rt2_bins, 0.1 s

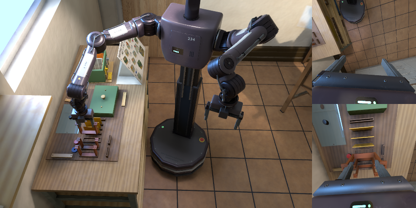R 568 -416 1042, 0 0 -100, -35 94 0, 66. L 544 285 1406, 0 0 -100, 0 100 0, 110. Base. Camera 1208 276 2266, -59 -24 -77, -37 93 -1

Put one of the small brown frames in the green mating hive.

0 115 122 136 128 128 128 93 128 128 128 128 128 128 0 128 128 128
